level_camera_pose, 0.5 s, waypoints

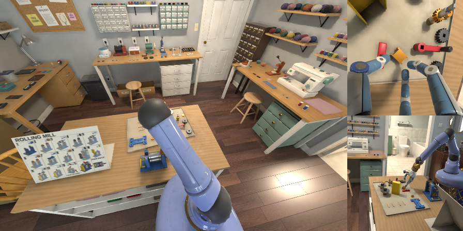R -8 721 544, 14 92 36, 99 -10 -13, 32, tips 0 -45 147, 12 7 147, -11 7 146. Base. Camera 784, 0 72 70, 100 0 0
R498680386514592536599490487032t500500500i500500500m500500500 B500500500

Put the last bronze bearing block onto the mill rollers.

R497677390506598517585486551032i501500500
